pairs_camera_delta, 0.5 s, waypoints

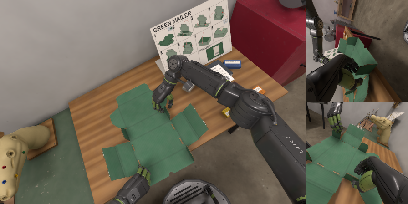R 61 29 716, 26 62 74, -89 45 -7, 24, tips 15 27 124, 21 66 126, 4 67 126, -12 67 122, -28 69 109. L -57 302 608, -10 -5 99, -89 45 -6, 24, tips 15 -27 125, 21 -66 125, 4 -66 125, -13 -67 122, -28 -69 109. Base. Camera 729, -17 -45 -88

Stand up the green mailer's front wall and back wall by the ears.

R: position x=+8 y=+16 z=+19 rotation rx=+0.1 ry=+0.0 rz=+0.0 grip=-1 thumb thumb_x=+0 thumb_y=+0 thumb_z=+0 index index_x=+0 index_y=+0 index_z=+0 middle middle_x=+0 middle_y=+0 middle_z=+0 ring ring_x=+0 ring_y=+0 ring_z=+0 little little_x=+0 little_y=+0 little_z=+0 | L: position x=+7 y=+16 z=+22 rotation rx=+22.9 ry=-11.5 rz=+1.6 grip=-1 thumb thumb_x=+0 thumb_y=+0 thumb_z=+0 index index_x=+0 index_y=+0 index_z=+0 middle middle_x=+0 middle_y=+0 middle_z=+0 ring ring_x=+0 ring_y=+0 ring_z=+0 little little_x=+0 little_y=-1 little_z=+0
